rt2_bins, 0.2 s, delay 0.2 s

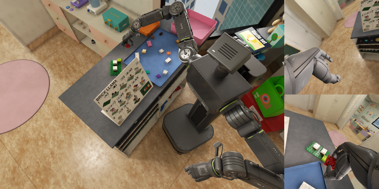R 291 -656 183, 7 16 -99, 93 -37 0, 17, tips 13 18 91, 14 58 91, 5 37 56, -8 35 50, -18 34 45. L 382 299 361, 0 0 -100, -97 26 0, 30, tips 13 -10 104, 12 -69 105, 5 -37 63, -8 -34 55, -17 -32 50. Base. Camera 555 240 1157, -16 -42 -89, -89 45 -6

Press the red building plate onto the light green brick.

0 134 125 114 128 131 128 208 128 128 128 128 128 128 128 128 128 128 128 128 128 128 128 128 128 128 128 128 128 159 128 128 128 128 128 128 128 128 128 128 128 128 128 128 128 128 128 128
